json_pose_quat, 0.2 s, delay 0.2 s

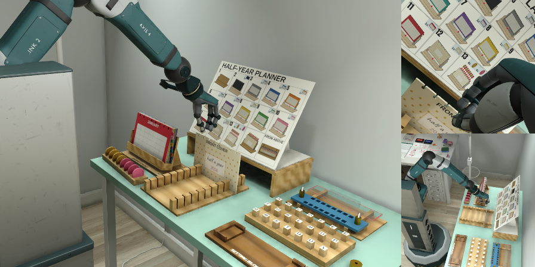R 60 -627 196, 0 -7 -100, -2 -100 7, 8, tips 15 35 124, 21 59 125, 4 59 125. Base. Camera -820 164 603, 71 -62 -34, -64 -76 5
{"arm": {"position": [0.060, -0.627, 0.196], "rotation": [0.037, 0.999, -0.011, 0.000], "gripper": 0.008, "thumb": [0.015, 0.035, 0.124], "index": [0.021, 0.059, 0.125], "middle": [0.004, 0.059, 0.125]}, "base": [0.000, 0.000, 0.000]}

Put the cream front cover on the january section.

{"arm": {"position": [0.061, -0.627, 0.196], "index": [0.021, 0.059, 0.126], "middle": [0.004, 0.059, 0.126]}, "base": [-0.028, 0.000, -0.001]}
